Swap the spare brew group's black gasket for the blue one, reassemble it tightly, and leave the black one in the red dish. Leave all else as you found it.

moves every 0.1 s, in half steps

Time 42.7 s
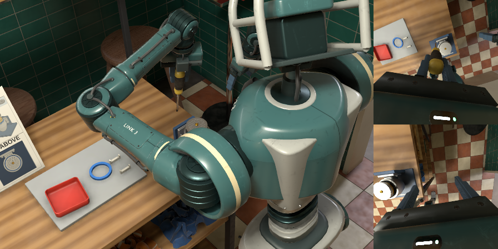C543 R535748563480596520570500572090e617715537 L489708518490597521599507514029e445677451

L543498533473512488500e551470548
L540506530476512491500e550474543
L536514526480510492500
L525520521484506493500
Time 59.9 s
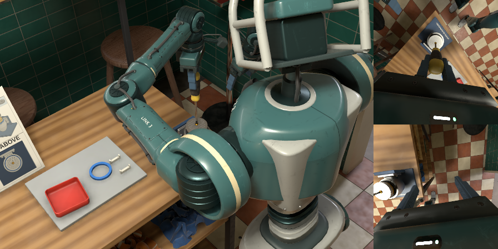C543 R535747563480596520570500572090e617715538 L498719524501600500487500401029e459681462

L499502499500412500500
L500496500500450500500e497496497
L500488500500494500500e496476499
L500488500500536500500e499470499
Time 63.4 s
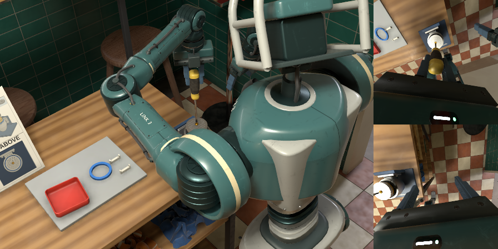C543 R535748563480596520570500572090e617715538 L498717524500600501599500511029e458676461

L500506500
L500510500
L500512500500494500500
L500506500500464500500
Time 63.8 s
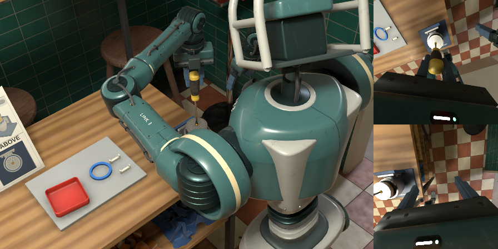C543 R535748563480596520570500572090e617715538 L498719524500600501599500513029e458677461

L500502500500430500500
L500502500500406500500e501500501
L500502500499396501500
L501502501499392501500
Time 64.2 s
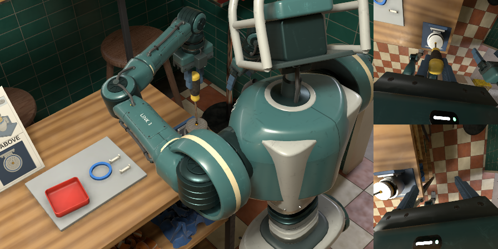C543 R535748563480596520570500572090e617716538 L498719524499600501571500570029e458677462

L500502500499392501500e504500504
Re499500499 L500502500500390500500
L500502500500390500500e503496503
L499502501499390501500
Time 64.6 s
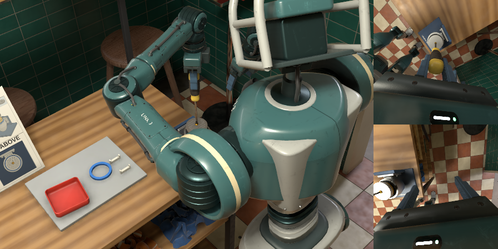C543 R535748562480596520570500572090e617715537 L499719524499600500497500600029e458677462

L499502501499390501500
L500502500499390501500
L500502500500390500500
Re501500501 L500502500500390500500e500500500
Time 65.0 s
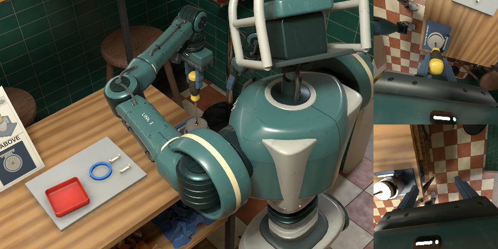C543 R535748563480596520570500572090e617715537 L499719524499600499425500566029e459678463

L500502500499390501500
L500502500499390501500
L500502500500392500500
L499502499500390500500e496504499
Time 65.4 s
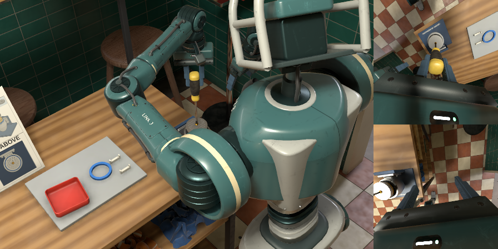C543 R535748563480596520570500572090e617715537 L499719524500600498401500489029e459678463

L499502501500390500500
L500502500500390500500
L500502500500392500500e496500499
L500502500500390500500
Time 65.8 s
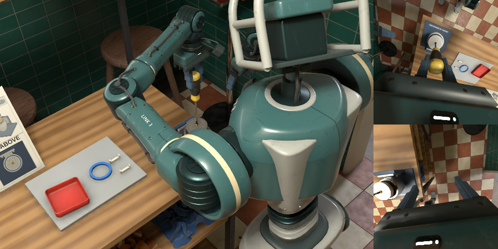C543 R535748563480596520570500572090e617715537 L498719524501600499441500420029e459679462

L500502500500392500500
L500502500500400500500
L500502500500414500500
L500496500500452500500
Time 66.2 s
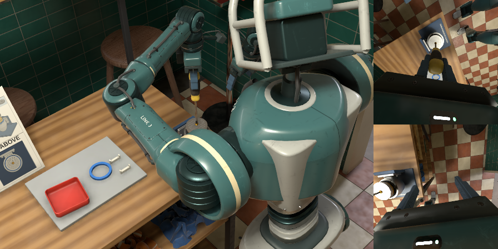C543 R535747563480596520570500572090e617715538 L498719524501600500511500401029e458680462

L499488501500494500500
L499486501500536500500
L500492500500570500500e500490500
L501498499500592500500e501492499
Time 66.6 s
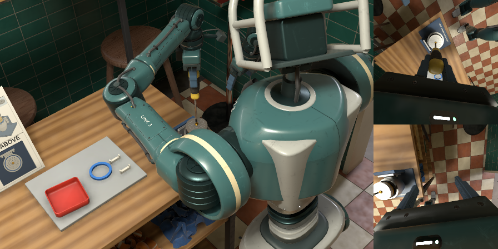C543 R535747563480596520570500572090e617715537 L498717524501600500489500401029e459679462

L500500500500602497500
L501500501499608499500
L501500501500610500500e503492500
L500498500503610500500
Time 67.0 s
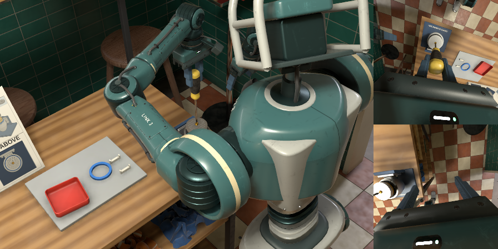C543 R535748563480596520570500572090e617715538 L499717525501600498422500438029e459678463

L499498499501610499500
L500500500500610500500
L501502501500610500500
L500500500500610500500e501492501
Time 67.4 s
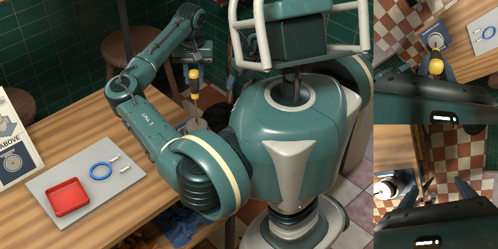C543 R535748563480596520570500572090e617716538 L498717525500600498401500515029e459678463

L500498500500610500500
L500498500500610500500
L501500499500610500500
L500500500501610499500e494498494
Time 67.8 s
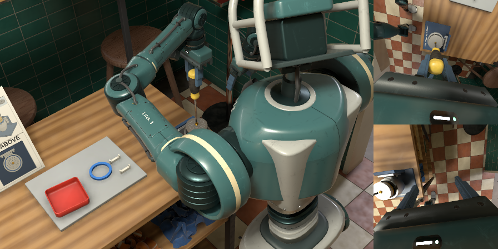C543 R535748563480596520570500572090e617715537 L499717524498600499445500583029e460677463

L500500500501608499500
L499498499500610500500
L500498500500610500500e496496496
L500500500500610500500
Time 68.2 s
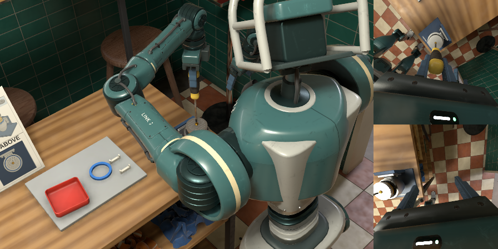C543 R535747563480596520570500572090e617716538 L498717524498600500524500597029e459676462

L500500500501610499500
L500500500501610499500
L500500500501606499500e494494494
L500500500500596500500
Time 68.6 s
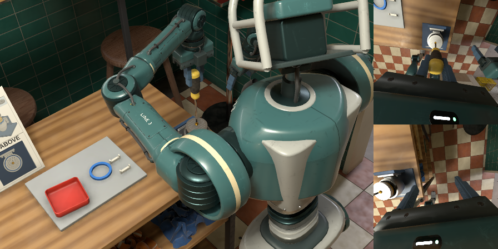C543 R535748563480596520570500572090e617716538 L499717524500600502587499549029e458676462

L499498499500578500500
L500498500500550500500
L500500500500524500500
hold
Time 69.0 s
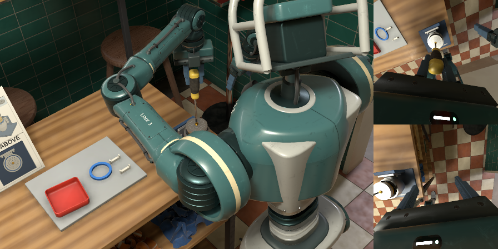C543 R535747563480596520570500572090e617716538 L498717524500600501599500511029e458676462

L500500500500502500500
hold
hold
L500502500
L500506500
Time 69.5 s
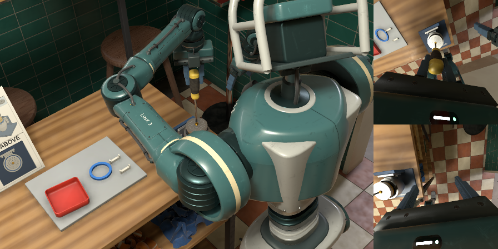C543 R535748563480596520570500572090e617716538 L498717524500600501600500510029e458676462

L500510500
L500512500500494500500
L500506500500462500500
L500504500500428500500
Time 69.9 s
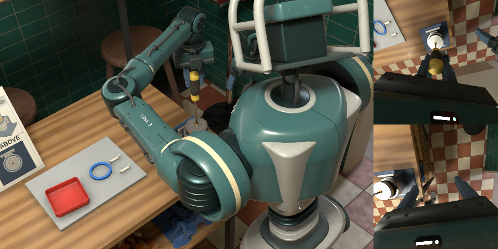C543 R535747563480596520570500572090e617716538 L498719524500600502596500529029e458677462

L500504500500406500500
L500504500500394500500e500496500
L501504501499390501500
L501504501499390501500
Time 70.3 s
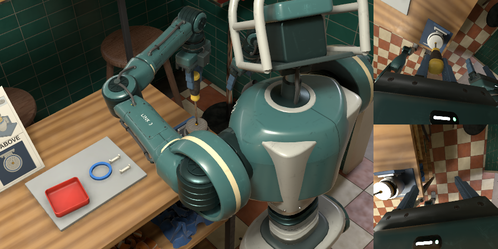C543 R535747563480596520570500572090e617716538 L499719524499600501547500588029e458677462

L500504500500390500500
L500502500500390500500
L500504500500390500500
L500504500499390501500e504498504
